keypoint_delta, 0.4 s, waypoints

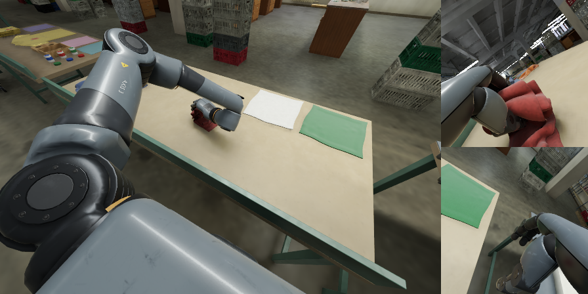R 547 308 177, 0 100 0, 74 0 68, 70, tips 17 4 123, 27 90 125, 6 90 124, -16 90 121. L -96 462 582, -44 77 47, 54 64 -55, 22, tips 17 -27 124, 25 -65 126, 6 -66 126, -14 -61 123. Base. Head 28 52. Camera 1308, 0 79 62, 100 0 0

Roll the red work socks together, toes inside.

R501500500496501497502501503t500500500i500501500m500500500r500500500 L511468494607542391530560457t500521499i502478498m500478499r498474499 B500500500 E499500
